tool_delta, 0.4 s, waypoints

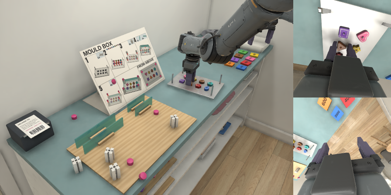R 604 457 1203, 0 100 0, 98 0 21, 94. L 233 626 1067, 1 100 -1, 53 0 85, 34. Base. Camera 655, 0 57 82, 100 -1 0

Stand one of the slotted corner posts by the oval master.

R500500500 L499497490500500499500 B500500500
